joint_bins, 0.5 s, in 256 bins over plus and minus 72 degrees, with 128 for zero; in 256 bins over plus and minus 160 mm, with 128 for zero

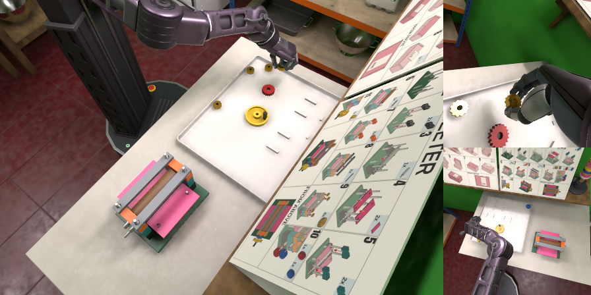R joints 85 34 -110 84 52 -44 64, 607 -116 87, 0 0 -100, 99 15 0, 20, tips 13 23 104, 20 55 105, 5 55 105, -8 34 49, -18 33 44. Torso joints 674. Base. Camera 602 -804 802, -14 46 -88, 98 21 -4

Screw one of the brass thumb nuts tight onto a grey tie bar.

139 138 121 127 176 148 57 14 128 128 128 128 128 128 128 128 128 127 129 127 128 129 127 127 128 128 128
